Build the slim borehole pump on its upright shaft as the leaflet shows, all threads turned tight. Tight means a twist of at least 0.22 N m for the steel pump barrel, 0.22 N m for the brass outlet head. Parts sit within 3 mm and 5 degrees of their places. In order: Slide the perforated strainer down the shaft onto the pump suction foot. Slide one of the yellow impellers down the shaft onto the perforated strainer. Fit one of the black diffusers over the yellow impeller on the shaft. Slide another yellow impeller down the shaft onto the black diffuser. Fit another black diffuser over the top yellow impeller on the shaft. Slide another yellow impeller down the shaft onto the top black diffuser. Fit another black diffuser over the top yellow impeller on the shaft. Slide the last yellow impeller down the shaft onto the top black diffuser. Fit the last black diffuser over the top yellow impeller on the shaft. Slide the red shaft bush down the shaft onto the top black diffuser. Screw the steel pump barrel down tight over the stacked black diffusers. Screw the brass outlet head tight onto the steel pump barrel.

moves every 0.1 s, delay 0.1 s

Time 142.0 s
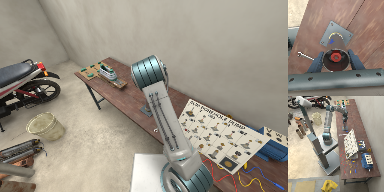C546 R507658395500600500517500598059e501549323

R499498500500556500500
R499498500499556500500
R499498500499555500500
R499498500499555500500
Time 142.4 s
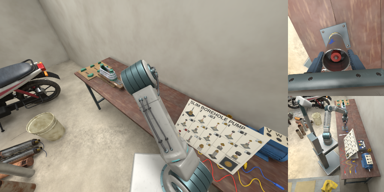C546 R507658395500600500583500556059e493553321

R499497500500556500500
R499497500500549500500
R499497500500535500500
R499497500500521500500
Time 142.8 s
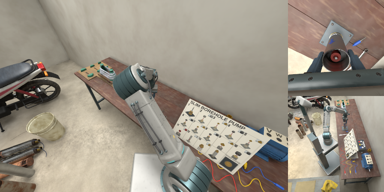C546 R507658395500600500599500485059e485558320

hold
R499498500
hold
hold
R499498500500505500500e490508499
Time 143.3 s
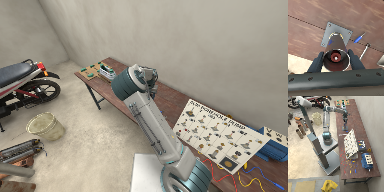C546 R507658395500600500597500477058e484559320

R499498500500509500500e480517498
hold
R499498499500503500500
hold
